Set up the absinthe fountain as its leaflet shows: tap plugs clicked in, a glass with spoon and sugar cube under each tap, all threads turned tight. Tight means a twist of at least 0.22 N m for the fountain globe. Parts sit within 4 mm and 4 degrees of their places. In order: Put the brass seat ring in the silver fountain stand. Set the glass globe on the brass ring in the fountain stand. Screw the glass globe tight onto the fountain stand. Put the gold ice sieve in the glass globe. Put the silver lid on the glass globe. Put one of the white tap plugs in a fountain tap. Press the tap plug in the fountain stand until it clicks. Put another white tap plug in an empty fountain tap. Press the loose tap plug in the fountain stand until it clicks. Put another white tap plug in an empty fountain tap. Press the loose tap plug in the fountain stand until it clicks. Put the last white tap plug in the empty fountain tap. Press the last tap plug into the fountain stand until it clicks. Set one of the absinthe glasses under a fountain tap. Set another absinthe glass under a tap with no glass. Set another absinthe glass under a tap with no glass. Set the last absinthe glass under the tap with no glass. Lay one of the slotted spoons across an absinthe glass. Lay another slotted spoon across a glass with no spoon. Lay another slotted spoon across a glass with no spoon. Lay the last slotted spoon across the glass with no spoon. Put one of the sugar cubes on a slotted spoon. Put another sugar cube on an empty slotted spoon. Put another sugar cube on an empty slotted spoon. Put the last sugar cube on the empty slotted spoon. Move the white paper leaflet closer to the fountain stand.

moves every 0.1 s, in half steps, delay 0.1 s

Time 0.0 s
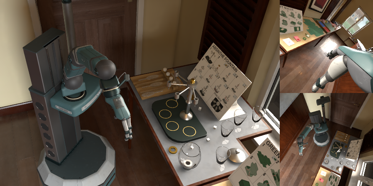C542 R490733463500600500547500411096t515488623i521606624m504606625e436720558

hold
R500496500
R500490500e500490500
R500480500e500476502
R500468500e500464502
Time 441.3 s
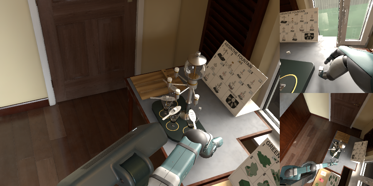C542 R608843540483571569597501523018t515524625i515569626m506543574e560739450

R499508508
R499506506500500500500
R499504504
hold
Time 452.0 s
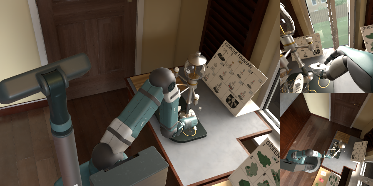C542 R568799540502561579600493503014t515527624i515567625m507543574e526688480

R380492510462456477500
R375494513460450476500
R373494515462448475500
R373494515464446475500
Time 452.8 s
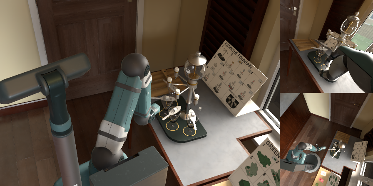C542 R520798541491594534565479573013t515527624i515567625m507543574e500671479

R461500508493484493500
R484500504498494498500
hold
hold
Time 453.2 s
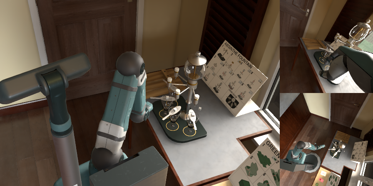C542 R514798541492595529556480581013t515527624i515567625m507543574e496670478

hold
R498500500
R498500502
hold
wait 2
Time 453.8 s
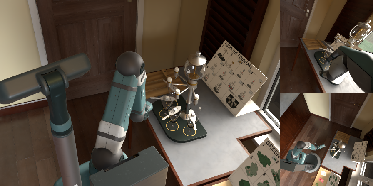C542 R513798542492595529556480581013t515527624i515567625m507543574e496670479

B501500500
B504500499
B508500498
B512500497
B516500496
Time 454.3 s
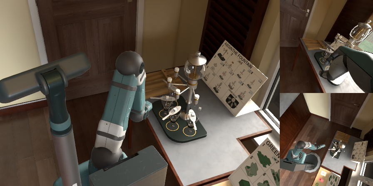C542 R513798543492595529556480580013t515527624i515567625m507543574e495670480

B520500494
B524500493
B528500493
B532500492
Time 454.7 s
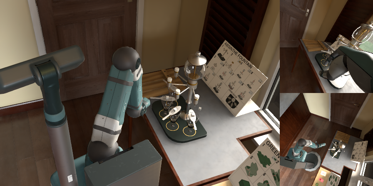C542 R510798550492595529557480580013t515527624i515567625m507543574e492670487

B535500490
B538500489
B543499489
B546499488
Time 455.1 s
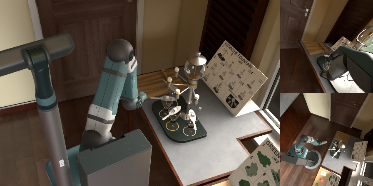C542 R506798562493595529559480578013t515527624i515567625m507543574e485670500

B549499489
B552499489
B556499487
B558499487
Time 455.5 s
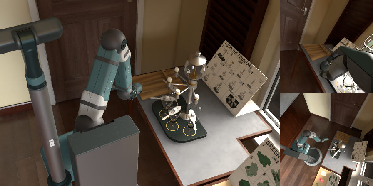C542 R500798579494595530562480576013t515527624i515567625m507543574e478670518

B560499486
B562499485
B565499484
B568499484
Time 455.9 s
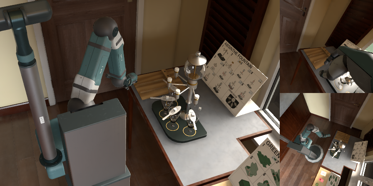C542 R494798601496595530566480573013t515527624i515567625m507543574e469670541

B569499483
B570499483
B571499483
B573499482
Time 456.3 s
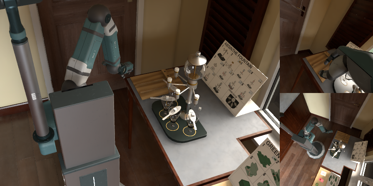C542 R488798627497595530569480569013t515527624i515567625m507543574e460670568

B574499481
B574499481
B575499481
B575499481
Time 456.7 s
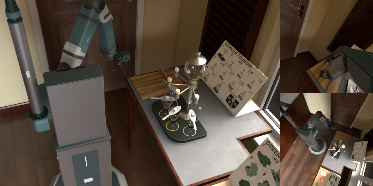C542 R483798654499595530573480565013t515527624i515567625m507543574e452670597

B575499482
B575498482
B574498481
B573499483
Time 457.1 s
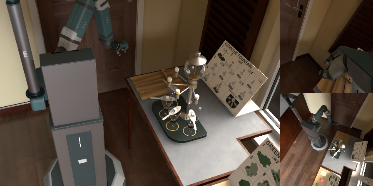C542 R480798682501595530577480561013t515527624i515567625m507543574e445670627

B573499484
B572499482
B570498482
B569499483
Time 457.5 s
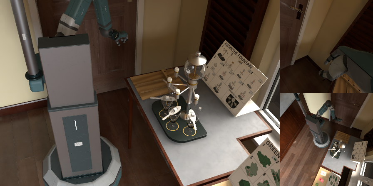C542 R478798710502595530580480557013t515527624i515567625m507543574e441670657

B567499485
R498500500 B565499484
B563499484
B561499486
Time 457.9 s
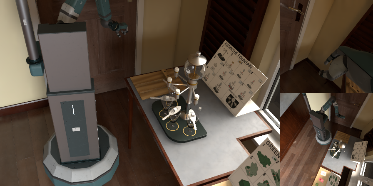C542 R478798736504595530583480552013t515527624i515567625m507543574e438670684

B559499486
B555499487
B552499487
B550499488
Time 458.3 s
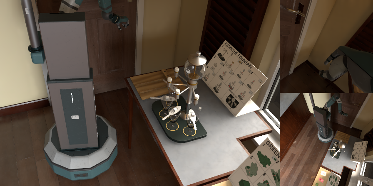C542 R479798758505595529585480549013t515527624i515567625m507543574e436670708

B547499489
B543499491
B539499491
B536499492
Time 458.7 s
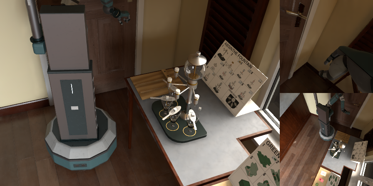C542 R481798776506595529587480546013t515527624i515567625m507543574e436670728

B532500493
B529500495
B525500494
B521500494
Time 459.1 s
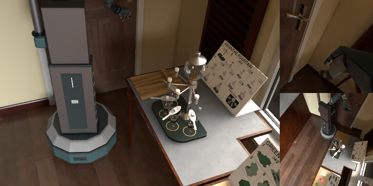C542 R482798788507595529588480544013t515527624i515567625m507543574e436670741

B516500495
B512500496
B509500497
hold
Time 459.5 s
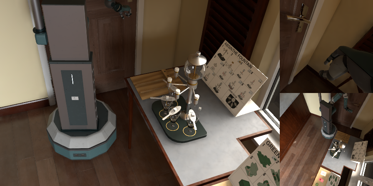C542 R483798795507595529588480543013t515527624i515567625m507543574e437670748

B502500497
B501500493
B502500488
B503500482
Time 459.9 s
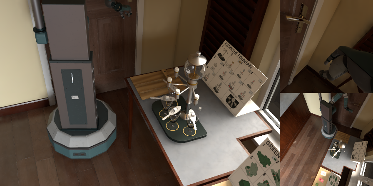C542 R484798795507595529589480542013t515527624i515567625m507543574e437670750

B505500476
R502500500 B507499471
B508499466
B508499461
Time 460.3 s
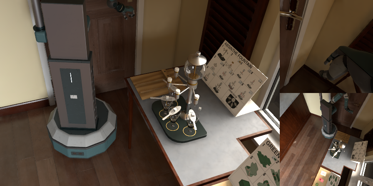C542 R490798791510595529591480535013t515527624i515567625m507543574e440670749

B509499456
R500500498 B511499451
B512499447
B513499442
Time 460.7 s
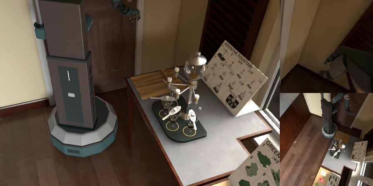C542 R501798782513595527595480523013t515527624i515567625m507543574e446670747

B514499438
B515499434
B515499430
B516499427
